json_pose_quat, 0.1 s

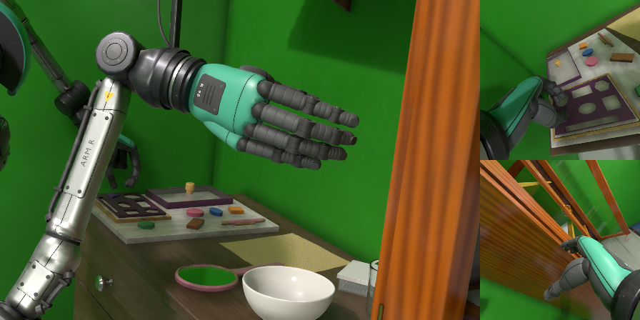R 486 -360 1190, 98 5 -18, 4 -100 -3, 96, tips 15 -12 123, 21 106 124, 4 106 125, -13 107 122, -28 104 102. L 319 610 844, 10 -12 -99, -87 -49 -3, 25, tips 15 -27 124, 24 -67 125, 6 -67 126, -10 -39 65, -21 -39 59. Base. Camera 260 -1123 1312, 18 96 -22, 98 -16 10
{"right": {"position": [0.486, -0.360, 1.190], "rotation": [0.025, -0.769, -0.008, -0.639], "gripper": 0.096, "thumb": [0.015, -0.012, 0.123], "index": [0.021, 0.106, 0.124], "middle": [0.004, 0.106, 0.125], "ring": [-0.013, 0.107, 0.122], "little": [-0.028, 0.104, 0.102]}, "left": {"position": [0.319, 0.610, 0.844], "rotation": [0.027, 0.861, -0.502, 0.073], "gripper": 0.025, "thumb": [0.015, -0.027, 0.124], "index": [0.024, -0.067, 0.125], "middle": [0.006, -0.067, 0.126], "ring": [-0.010, -0.039, 0.065], "little": [-0.021, -0.039, 0.059]}, "base": [0.000, 0.000, 0.000]}

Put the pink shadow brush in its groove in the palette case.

{"right": {"position": [0.487, -0.360, 1.190]}, "left": {"position": [0.327, 0.607, 0.847], "rotation": [0.027, 0.872, -0.483, 0.078], "gripper": 0.024, "ring": [-0.010, -0.040, 0.065], "little": [-0.021, -0.038, 0.059]}}
